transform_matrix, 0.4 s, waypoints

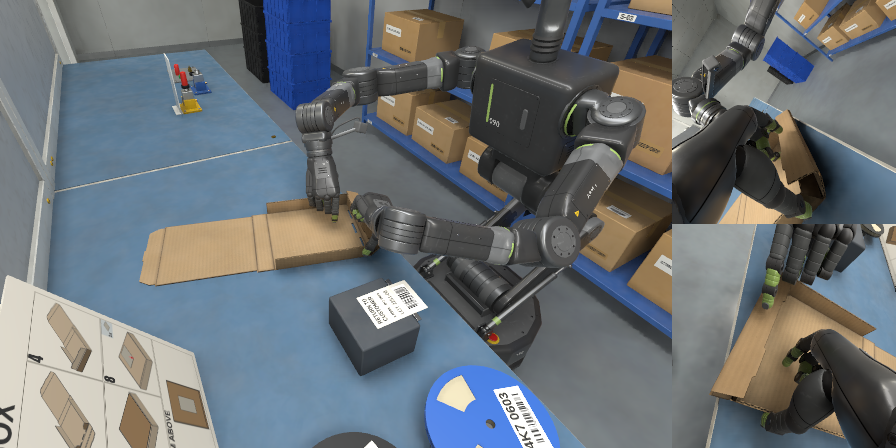R 595 -48 824, -18 -16 -97, 35 91 -22, 45, tips 14 2 124, 15 81 125, 6 43 73, -10 40 65, -21 40 58. L 576 82 849, 8 -47 -88, 45 81 -39, 68, tips 14 12 123, 15 -98 125, 6 -43 74, -10 -40 66, -22 -39 59. Base. Camera 949 631 1386, -37 -69 -62, -89 46 2
right matrix: -0.920 0.349 -0.179 0.595 0.377 0.912 -0.160 -0.048 0.107 -0.215 -0.971 0.824; gripper: 0.045; thumb: 0.014 0.002 0.124; index: 0.015 0.081 0.125; middle: 0.006 0.043 0.073; ring: -0.010 0.040 0.065; little: -0.021 0.040 0.058
left matrix: -0.891 0.448 0.078 0.576 0.364 0.805 -0.468 0.082 -0.272 -0.388 -0.881 0.849; gripper: 0.068; thumb: 0.014 0.012 0.123; index: 0.015 -0.098 0.125; middle: 0.006 -0.043 0.074; ring: -0.010 -0.040 0.066; little: -0.022 -0.039 0.059
base: 0.000 0.000 0.000

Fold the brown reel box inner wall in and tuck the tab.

right matrix: -0.919 0.347 -0.186 0.594 0.379 0.909 -0.174 -0.049 0.109 -0.230 -0.967 0.818; gripper: 0.042; thumb: 0.015 0.007 0.124; index: 0.015 0.083 0.125
left matrix: -0.740 0.660 0.134 0.564 0.564 0.716 -0.411 0.083 -0.367 -0.229 -0.902 0.840; gripper: 0.052; thumb: 0.016 -0.003 0.126; little: -0.021 -0.039 0.060
